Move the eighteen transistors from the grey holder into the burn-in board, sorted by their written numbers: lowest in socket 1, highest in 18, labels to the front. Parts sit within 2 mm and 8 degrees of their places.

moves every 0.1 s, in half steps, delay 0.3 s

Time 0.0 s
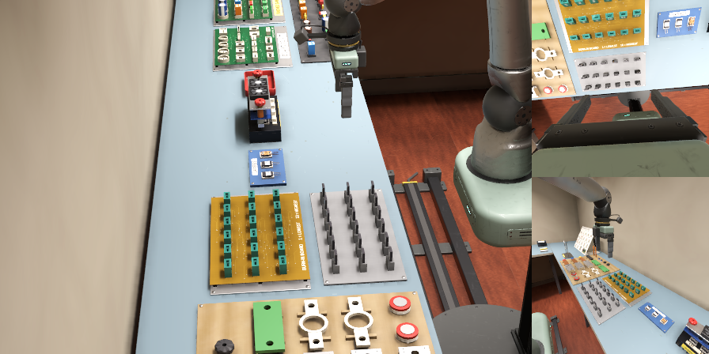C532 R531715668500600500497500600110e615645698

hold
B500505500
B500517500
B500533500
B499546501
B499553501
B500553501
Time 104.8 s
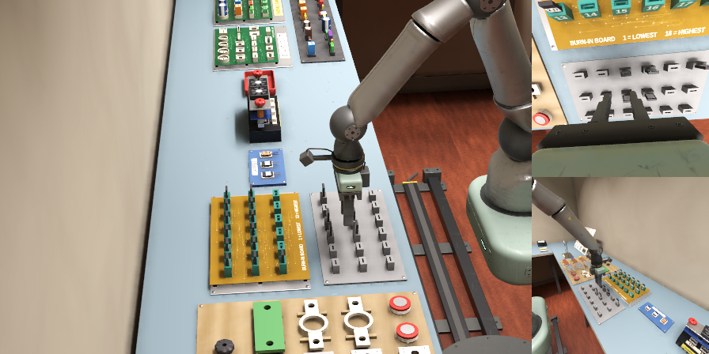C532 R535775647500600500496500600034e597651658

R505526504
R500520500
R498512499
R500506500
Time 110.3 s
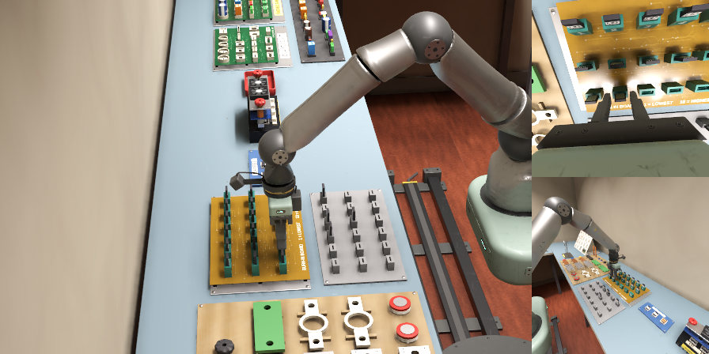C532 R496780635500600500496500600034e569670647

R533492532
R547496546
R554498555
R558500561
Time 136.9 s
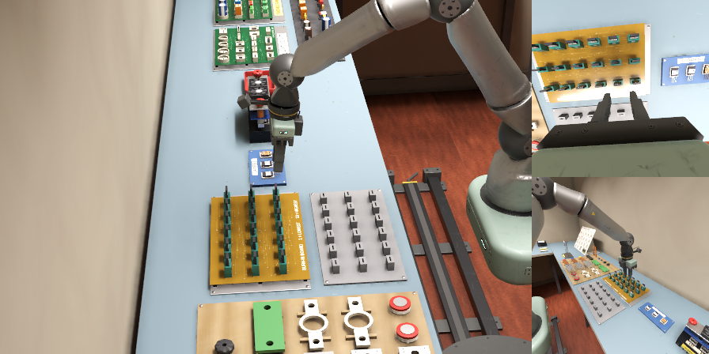C532 R495754672484599500496500600034e587655665

R504464450500500517500
R504474463499500513500
R503484475
R503492486499498504500
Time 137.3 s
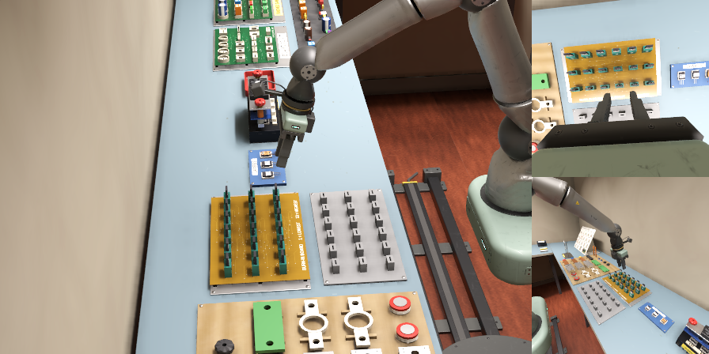C532 R497744659469595499496500600034e598650663

R501496492
hold
hold
hold
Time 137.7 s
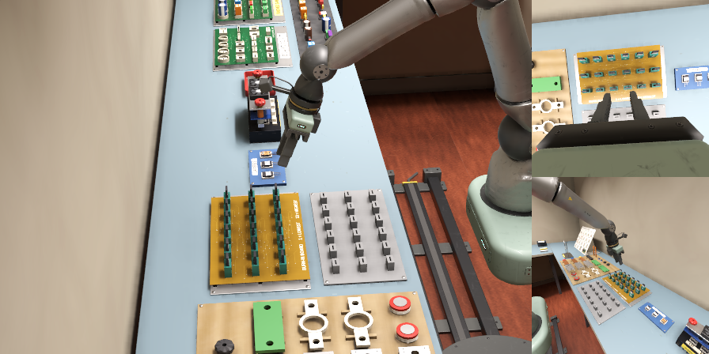C532 R498741654464593498495500600034e601649662

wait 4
R500502500
hold
hold
hold
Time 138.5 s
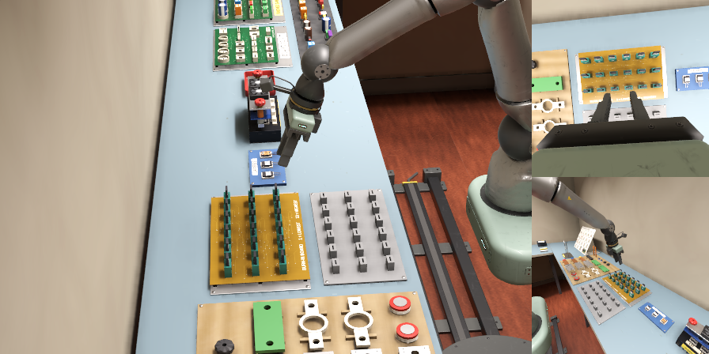C532 R498741654464593498495500600034e601649662

hold
hold
hold
hold
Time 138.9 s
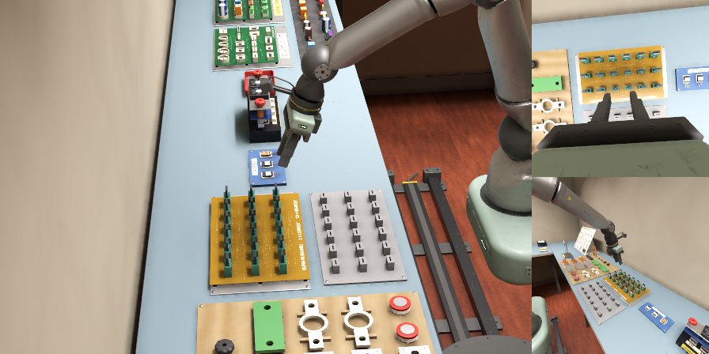C532 R498741654464593498495500600034e601649662

hold
hold
hold
hold
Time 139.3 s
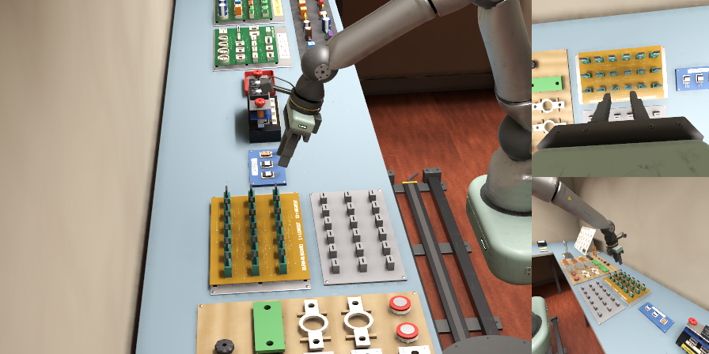C532 R498741654464593498495500600034e601649662

done
